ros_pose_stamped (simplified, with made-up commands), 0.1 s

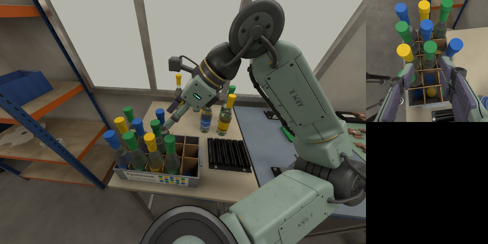R 505 67 285, 7 57 -82, 99 -13 0, 46. Base. Head 6 42. Camera 239 9 508, 74 8 -67, 11 -99 0
pose: {position: {x: 0.5050, y: 0.0668, z: 0.2853}, orientation: {x: -0.715, y: -0.630, z: -0.227, w: 0.200}}
gripper: {position: 0.0457}
base: {forward: 0.0000, left: 0.0000, turn_left: 0.000}
head: {pan: 0.106, tilt: 0.735}

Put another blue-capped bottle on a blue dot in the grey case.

pose: {position: {x: 0.5602, y: 0.0576, z: 0.2843}, orientation: {x: -0.760, y: -0.575, z: -0.242, w: 0.182}}
base: {forward: -0.0002, left: 0.0002, turn_left: 0.000}
head: {pan: 0.104, tilt: 0.734}
